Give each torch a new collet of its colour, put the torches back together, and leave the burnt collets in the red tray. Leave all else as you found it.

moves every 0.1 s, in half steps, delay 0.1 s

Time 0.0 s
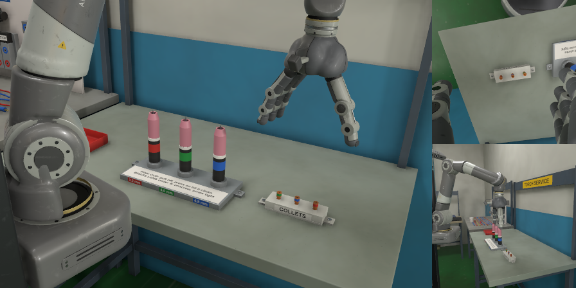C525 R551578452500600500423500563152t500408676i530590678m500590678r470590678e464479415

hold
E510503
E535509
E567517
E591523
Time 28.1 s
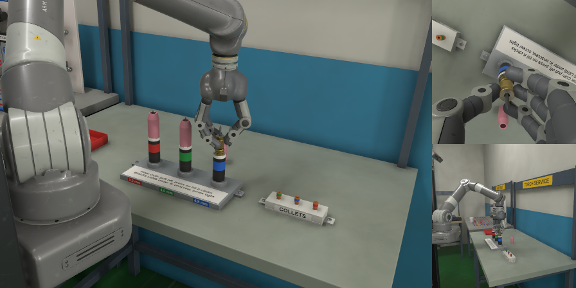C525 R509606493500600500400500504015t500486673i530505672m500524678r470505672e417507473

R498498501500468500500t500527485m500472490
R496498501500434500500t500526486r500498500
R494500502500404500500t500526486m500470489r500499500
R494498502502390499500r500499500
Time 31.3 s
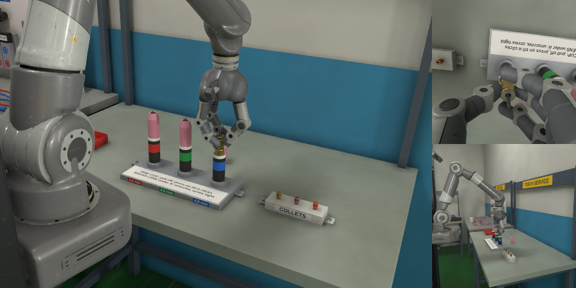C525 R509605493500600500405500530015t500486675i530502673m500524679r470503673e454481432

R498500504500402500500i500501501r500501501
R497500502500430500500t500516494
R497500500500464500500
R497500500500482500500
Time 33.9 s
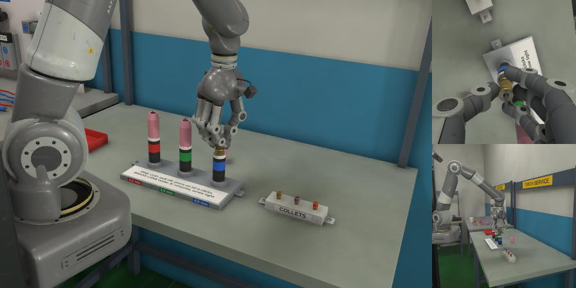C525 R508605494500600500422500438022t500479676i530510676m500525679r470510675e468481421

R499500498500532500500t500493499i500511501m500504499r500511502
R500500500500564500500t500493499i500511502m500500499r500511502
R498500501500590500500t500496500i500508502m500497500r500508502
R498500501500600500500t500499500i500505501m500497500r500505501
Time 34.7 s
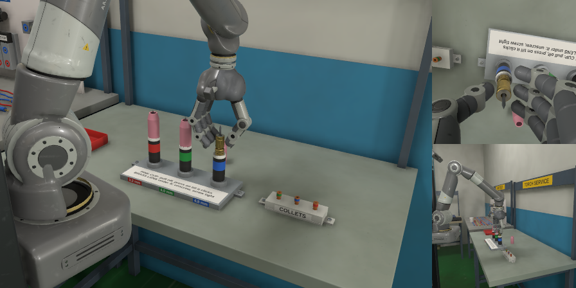C525 R507606494500600500415500553028t500473676i530524678m500525678r470524678e464481424

R500500500500598500500
R502500499500596500500
R502500499500598500500
R500500500500598500500
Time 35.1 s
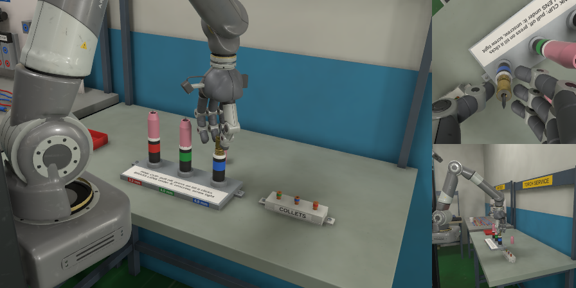C525 R508606493500600500474500597028t500473676i530524678m500525678r470524678e462480425

R500500500500596500500
R500500500500596500500
R500500500500598500500
R500500500500598500500
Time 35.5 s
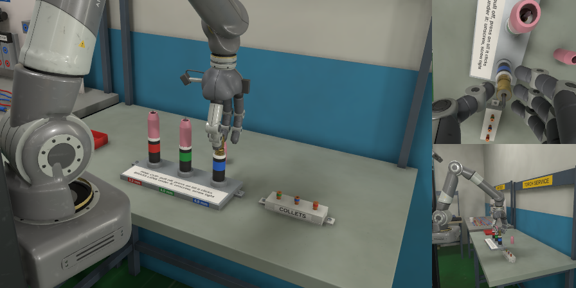C525 R508606493500600500547500588028t500474676i530524678m500525678r470524678e461480427

R500500500500598500500
R500500500500596500500
R500498500500596500500
R500498500500598500500
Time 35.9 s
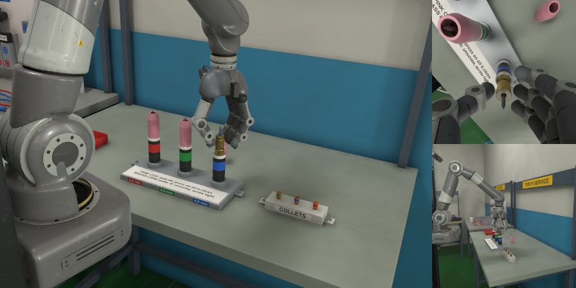C525 R508605493500600500594500533028t500474676i530524678m500525678r470524678e459480428

R499500498500598500500
R499500498500598500500
R500500500500598500500
R500500500499596498500
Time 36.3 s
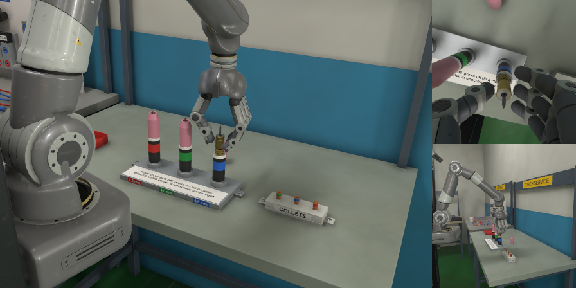C525 R507605493500600500591500459028t500474676i530524678m500525678r470524678e457480429

R500500500499596498500
R500500500500598500500
R500500500500598500500
R500500500500596500500
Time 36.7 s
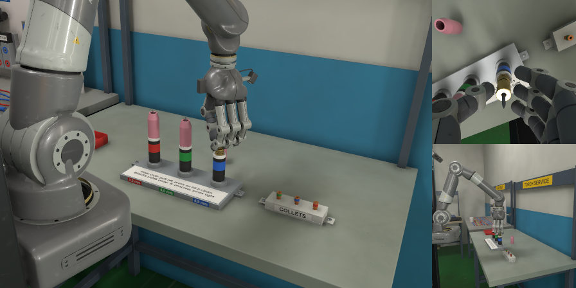C525 R508605493500600500539500408028t500474676i530524678m500525678r470524678e456480430

R498500501500596500500e498502501
R500500500500598500500
R502500499500598500500
R500500500500598500500
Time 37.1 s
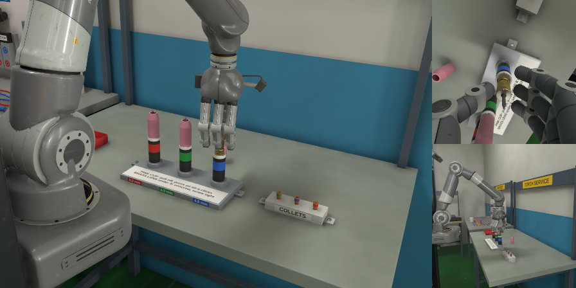C525 R508605493500600500475500403028t500474676i530524678m500525678r470524678e455481431

R498500501500590500500
R500500500500560500500
R500500500499530498500
R500500500500518500500
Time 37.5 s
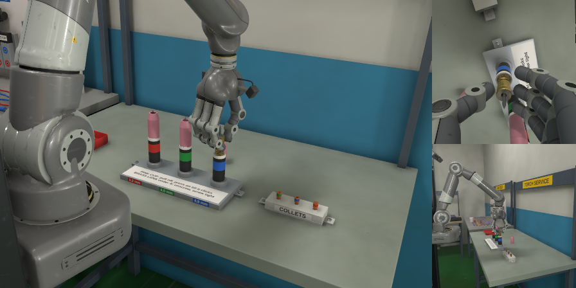C525 R507605493500600500426500433028t500474676i530524678m500525678r470524678e454481432

R500502500500516500500e486502514
R502502499500516500500e473504524
R498500501500516500500e468504528
R500498500500516500500e468506528
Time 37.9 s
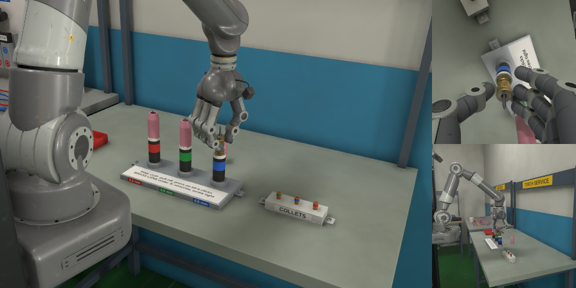C525 R507606494500600500418500443028t500474676i530524678m500525678r470524678e449481436

R500500500500516500500e468508528
R500500500500516500500e470508526
R500500500500518500500e470508526
R500500500500518500500e470510526
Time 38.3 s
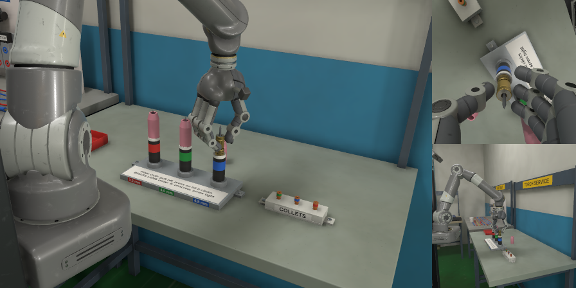C525 R507606493500600500412500452028t500474676i530524678m500525678r470524678e444482440

R499500498499516498500e471512528
R500500500499518498500e468514530
R500502500500530500500e451528551
R500502500500542500500e433546571
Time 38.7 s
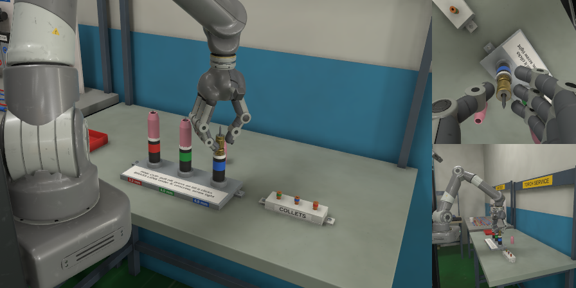C525 R508606493500600500405500470028t500474676i530524678m500525678r470524678e434487450

R500500500500546500500e427560581
R500498500500546500500e429572584
R501500502500540500500e445568572
R501500502500522500500
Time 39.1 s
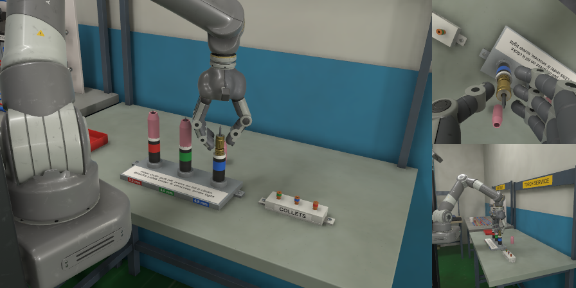C525 R507605494500600500400500504028t500474676i530524678m500525678r470524678e419501467

R502500499
Re500504503
hold
hold
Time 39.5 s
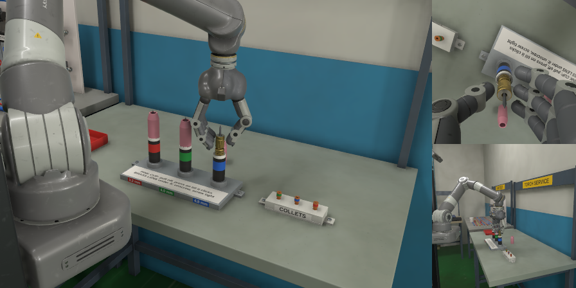C525 R507606494500600500400500506028t500474676i530524678m500525678r470524678e418503468

Rt500506500i500494500m500492499r500494500e497506505
R502500499500498500500t500502500i500501500m500499499r500501500e494512512
Rt500509497i500496499m500495498r500496499e494514512
R503502500t500520492i500490497m500489497r500490497e496514514
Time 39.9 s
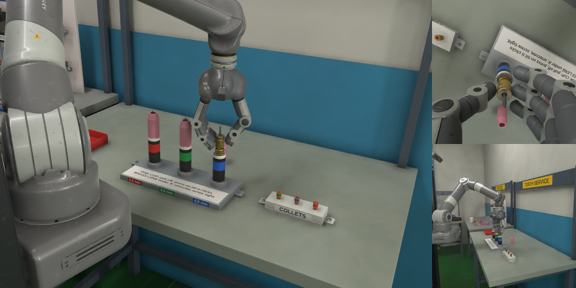C525 R508605494500600500400500505022t500477675i530522678m500522678r470522678e417504470

R506500498500498500500t500531485i500482494m500482494r500482494e498514514
R504500499500496500500t500531484i500484494m500480493r500484494e499512511
R502500499500486500500t500529485i500488496m500475491r500488496e503500500
R498498501500468500500m500472490
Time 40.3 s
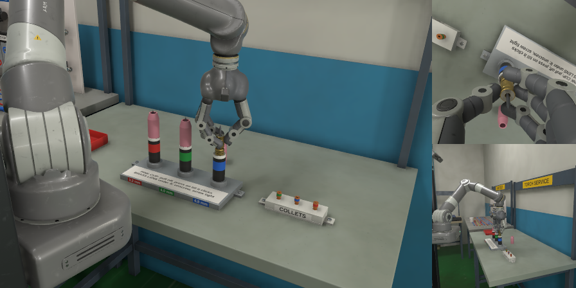C525 R509606494500600500400500502015t500485673i530505672m500524678r470505672e417507472

R497500502500434500500m500470489
R496500501500404500500i500498500m500469489r500498500
R496498501502390499500
R496500501502386499500t500527486
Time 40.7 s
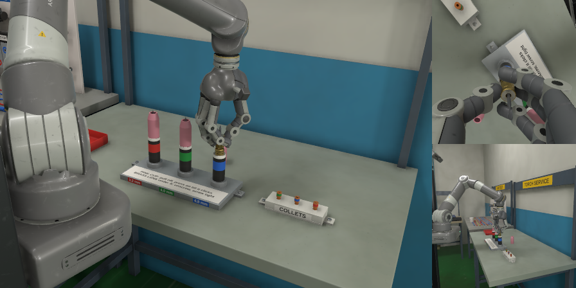C525 R509606494499600500420499440015t500486673i530500671m500524679r470500671e424497464

R494500499500386497500
R494500499500386497500
R495500497502386499500i500498500m500467488r500499500
R495500497503386500500
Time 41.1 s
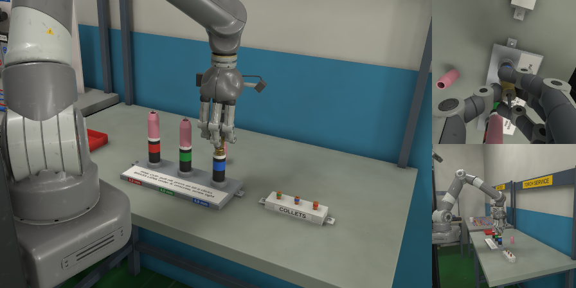C525 R508606495500600499483499401015t500486673i530500671m500525679r470500671e430490455

R496500495503386500500
R498500494502386499500t500525487i500501500m500468488
R499500496502390499500t500523489i500502501m500469489r500501501
R499500496501390502500t500521489i500503501m500470489r500502501
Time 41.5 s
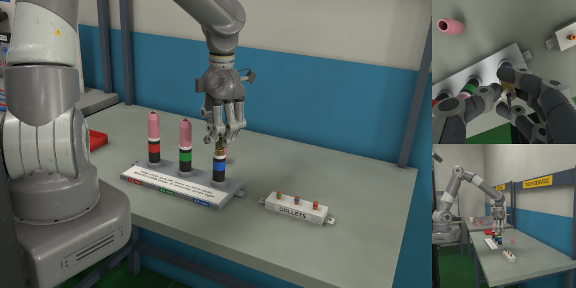C525 R506606495500600499563499423015t500486674i530499671m500524679r470499671e438484446

R501500494501390502500t500521490r500503501
R502500496501392502500t500520491i500502501m500471490
R502500496501394502500t500519491i500502501r500502501
R502500496501394502500
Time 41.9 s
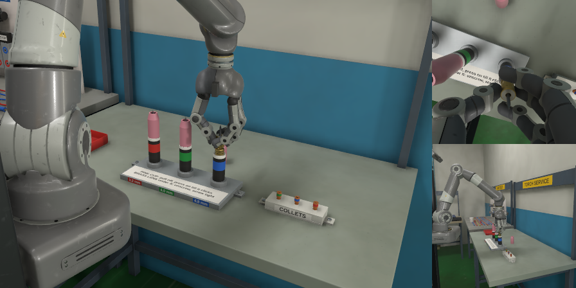C525 R506605493500600499600500504015t500485674i530502672m500524679r470502672e445482438

R503500498501396502500
R503500498501396502500t500519491m500472490
R504500499500396500500t500518491i500501500m500473490r500501500
R503502500500398500500t500518492
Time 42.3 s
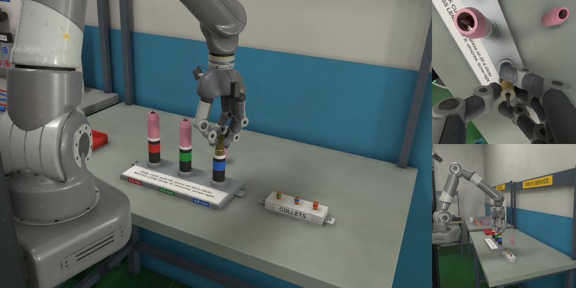C525 R507605492500600500568500574015t500485675i530503673m500524679r470502673e448481435

R503500500500398500500t500517492
R504500502500400500500t500518491e507500499
R504502502498400501500
R502500503498402501500t500520491i500499500m500472490r500499500
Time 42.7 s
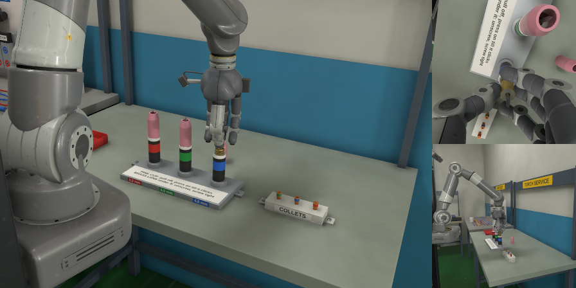C525 R508605492501600500507500600015t500485675i530503673m500524679r470503673e450480434

R502500503498402501500
R502502503500402500500
R500502503500402500500
R500500503500402500500t500518492i500501501r500501501
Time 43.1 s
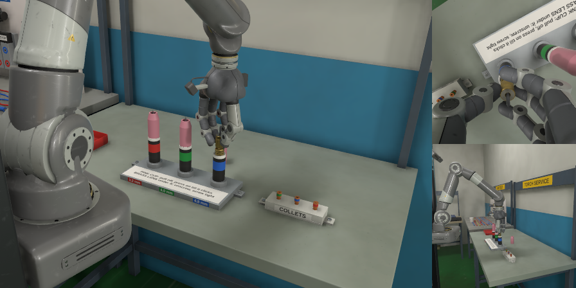C525 R509605493500600500430500572015t500485675i530502673m500524679r470502673e453480432

R500502503500402500500t500517493m500473490
R500502503499402498500t500516493i500502501r500502501
R498502504499400498500t500515494m500474491
R498502504500400500500t500514495i500502501m500476492r500502501
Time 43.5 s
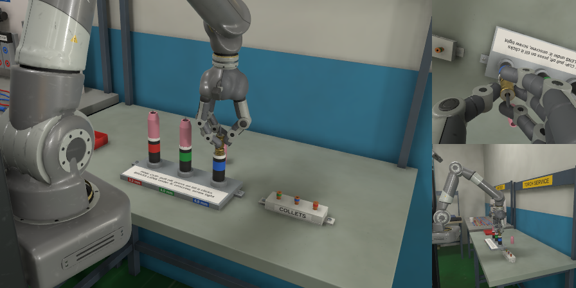C525 R509605494500600500400500504016t500484675i530504674m500523679r470504674e455480431

R498502501500428500500t500513495
R500502500499464498500i500502501m500477492r500502501
R500502500499480498500t500512495m500479493
R500502500500484500500t500511495i500502500m500480493r500502500
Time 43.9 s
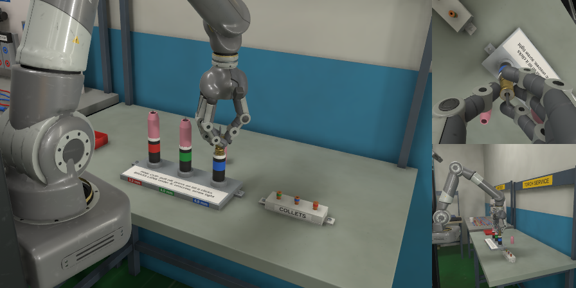C525 R508605494500600500406500467016t500484676i530506675m500523679r470506675e456480431

R500502500500486500500t500510496i500502500m500478492r500502500
R500502500500486500500
R499502498500486500500t500514494i500499500m500476491r500499500
R499502498500486500500t500517493i500497499m500475491r500497499e508502494
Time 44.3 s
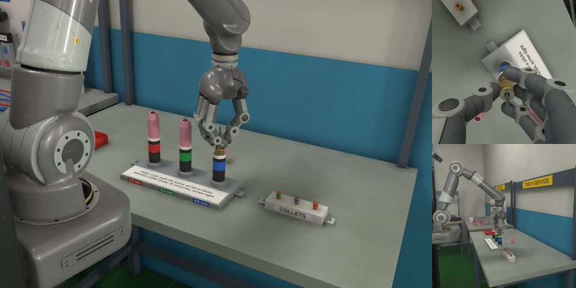C525 R508605494500600500410500456016t500483676i530507675m500523679r470507675e456480431

R500504500500486500500t500517492m500475490e518502488
R500504500500486500500e526502482
R500502497500486500500t500516494m500475491e529502479
R500502497500486500500e531502478
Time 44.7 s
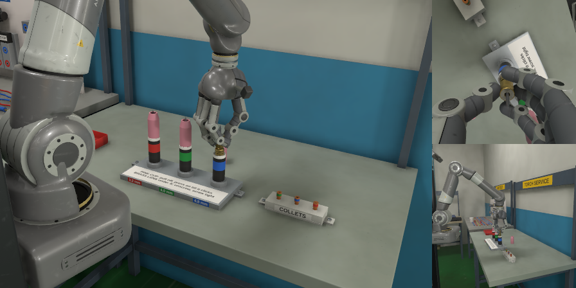C525 R508605494500600500415500447015t500484675i530505674m500523679r470505674e460481428

R499502498500486500500e533504477
R499504498500486500500t500514494i500501500m500476491r500501500e534504478
R500502500500486500500t500513495i500501501m500478492r500501501e534506478
Rt500512495i500502501r500502501
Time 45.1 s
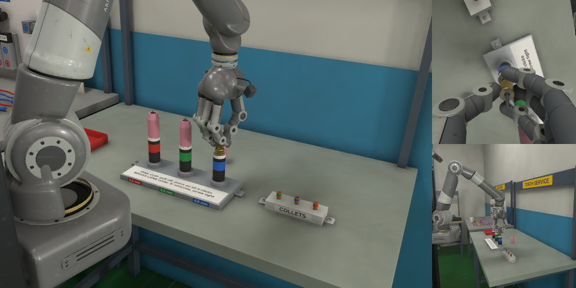C525 R508605494500600500422500437016t500484676i530505674m500523679r470505674e468482422

Rm500477491
Rt500511495m500478492
Rt500511496m500477492
Rt500509497m500482494
Rt500503499m500493498
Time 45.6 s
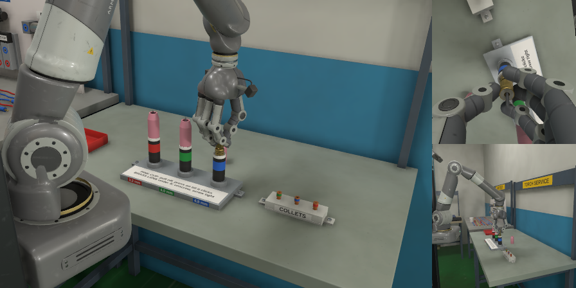C525 R508605494500600500423500436017t500483676i530506675m500523679r470506675e469482422

R500502497t500499500m500501500
R496502495t500498500i500502500m500502500r500502500
R495502494500504500500t500497500i500504500m500503500r500504500
R496502495500514500500t500497499i500505500m500504499r500505500
R498500497500530500500t500494499i500512502m500505499r500512502
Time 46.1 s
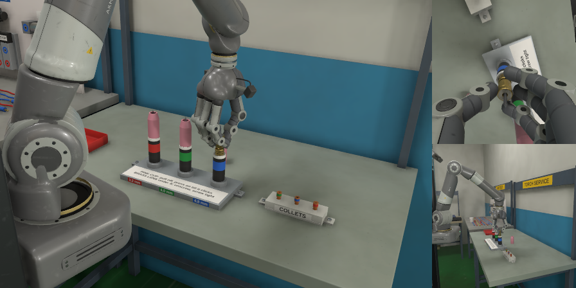C525 R508605494500600500422500438023t500479677i530509675m500525679r470509675e468481421

R499500498500558500500t500494499i500512502m500500499r500512502
R500500500499586498500i500510503m500497500r500510503
R500500500499600498500t500498500i500506502r500506502
R500500500500602500500t500500501
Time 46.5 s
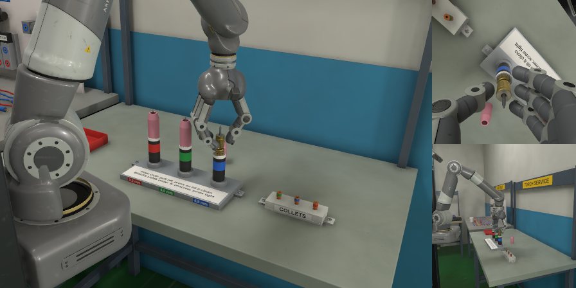C525 R507605493500600500401500484030t500473675i530521677m500526678r470521677e466481422

R500500500500602500500t500501500i500502500r500502500
R500500500500600500500t500501500
R500500500500598500500i500501500r500501500
R500500500500596500500
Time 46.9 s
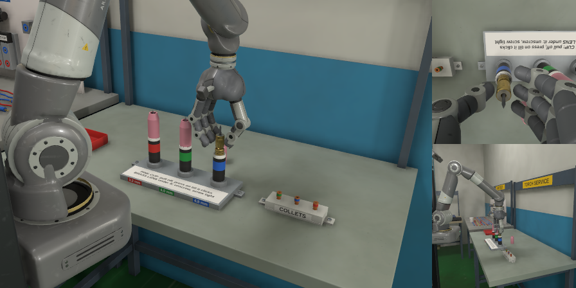C525 R507605493500600500424500565028t500473676i530524678m500524679r470524678e464481424

R500498500500596500500
R500500500500598500500
R500500500500598500500
R500500500500598500500
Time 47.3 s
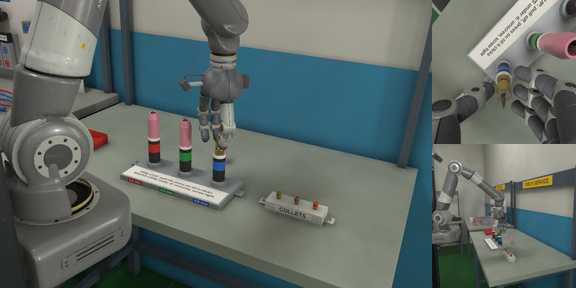C525 R507605493500600500489500599028t500473676i530524678m500524679r470524678e462481426

R500500500500596500500
R500500500500596500500
R500500500500598500500
R500500500500598500500
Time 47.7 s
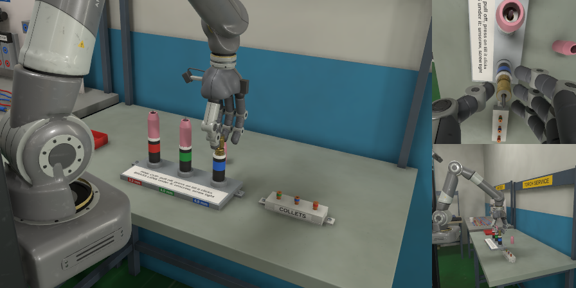C525 R507605494500600500560500580028t500473676i530524678m500524679r470524678e460480427

R500500500500598500500
R500500500500596500500
R500500500500596500500
R500500500500598500500
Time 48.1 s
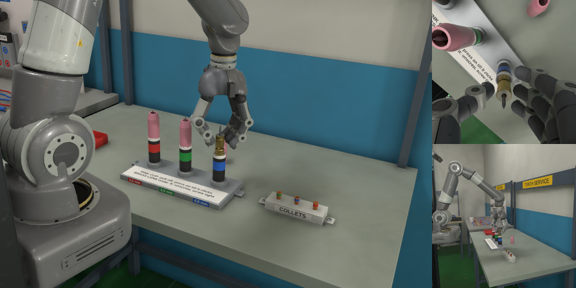C525 R507605494500600500598500518028t500473676i530524678m500524679r470524678e459480428

R500500500500598500500
R500500500500596500500
R500500500499596498500
R500500500499598498500
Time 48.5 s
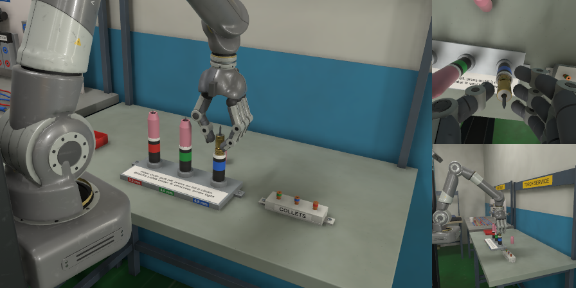C525 R507605494500600500584500446028t500473676i530524678m500524679r470524678e457480429

R500500500500598500500
R500500500500596500500
R500500500500596500500
R500500500500598500500e499500498
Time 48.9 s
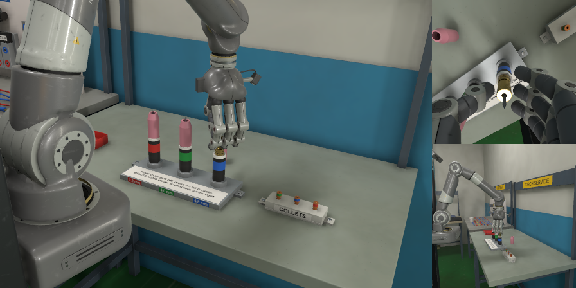C525 R507605494500600500525500403028t500473676i530524678m500524679r470524678e456480431

R499500498500598500500
R502500499500598500500
R500500500500596500500
R500500500500594500500
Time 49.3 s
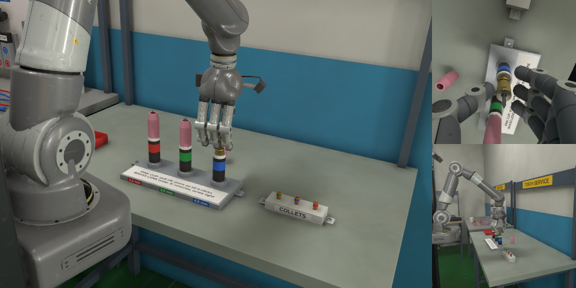C525 R507605493500600500452500412028t500473676i530524678m500524679r470524678e455481431

R500500500500566500500
R500500500500534500500
R500500500500520500500
R500500500500516500500e486500514
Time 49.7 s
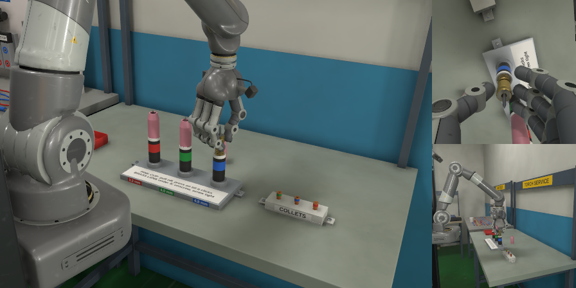C525 R507605493500600500424500435028t500473676i530524678m500524679r470524678e454481431

R500500500498516501500e473502524
R498500501497516500500e468504528
R500500500499516498500e467506526
R500500500500516500500e467506526
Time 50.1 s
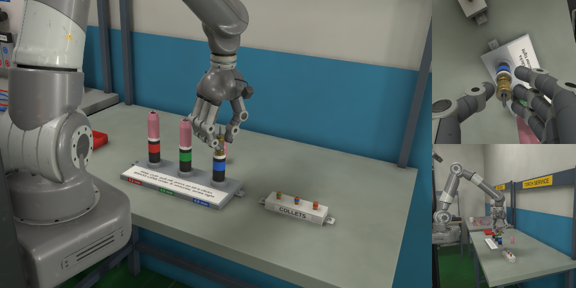C525 R507605494500600500418500443028t500473676i530524678m500524679r470524678e449481436

R500500500500516500500e468508528
R500500500500518500500e470508526
R500500500500518500500e470510526
R502500499500516500500e470512526
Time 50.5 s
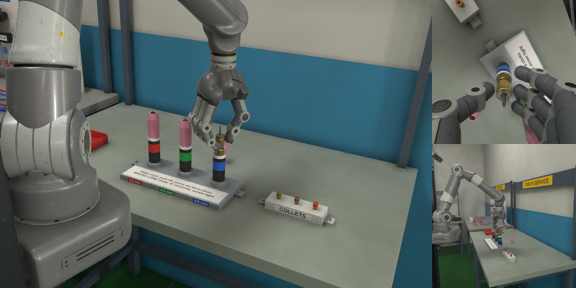C525 R507605494500600500410500456028t500473676i530524678m500524679r470524678e441483443

R502500499500516500500e468512528
R499500498500528500500e455522546
R499502498500540500500e434540568
R498502501499546498500e425558580
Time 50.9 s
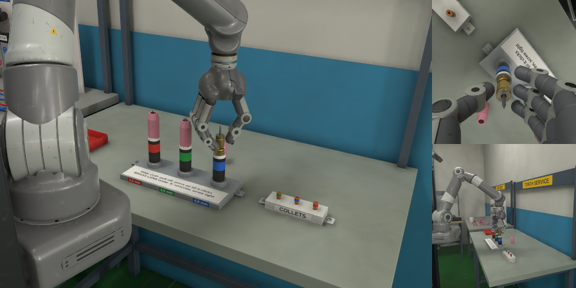C525 R507605493500600500403500477028t500473676i530524678m500524679r470524678e430489453

R501500502499548498500e428570583
R503498500500542500500e440572578
R500500500500524500500
R500502500
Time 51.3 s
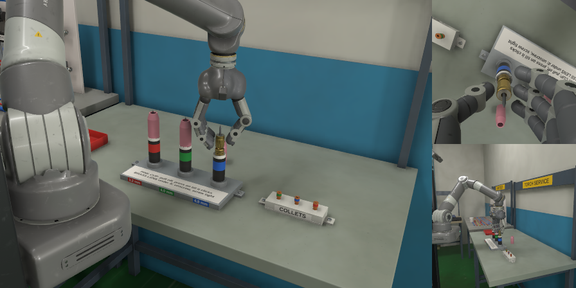C525 R507605494500600500400500506028t500473676i530524678m500524679r470524678e418502468

hold
hold
Rt500505500i500495500m500494499r500495500e496510508
Rt500511500i500490500r500490500e493516513
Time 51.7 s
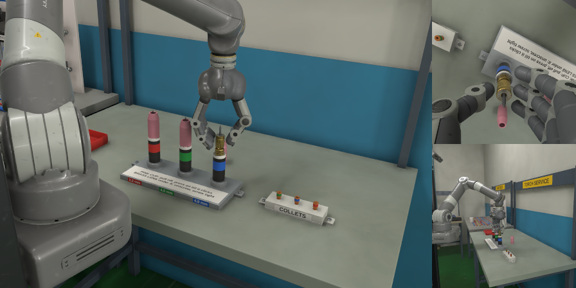C525 R507605493500600500400500506026t500474676i530523678m500523678r470523678e418503469

R503500500500498500500i500495500m500494500r500495500e494516512
R504500499t500502500i500495500m500499500r500495500e496514514
R504500499t500506497i500498499m500496498r500497499e497514515
R506500501500496500500t500519491i500490496m500487495r500490496e500512513
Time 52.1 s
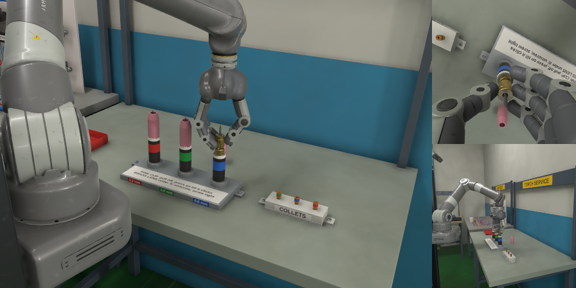C525 R508605493500600500400500505018t500480676i530516678m500522679r470515678e416506472

R506500501500486500500t500531483i500485493m500480492r500485493e504502502
R503500500500470500500t500532482i500485493m500476491r500485493
R498498501500434500500i500490496m500473490r500490496
R495498504500402500500t500528485m500471489
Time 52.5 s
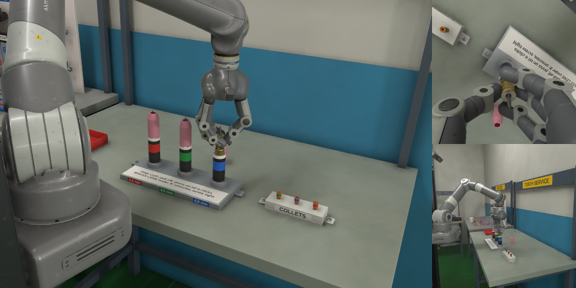C525 R509606494500600500401500487015t500487673i530501671m500524679r470501671e418505471

R494498502500390500500t500527485i500498500m500470489r500498500
R493498501502388499500t500526486r500500501
R494498499502386499500t500524487i500501501m500471489r500501501
R493498498500386500500t500522489i500502501m500472490r500502501
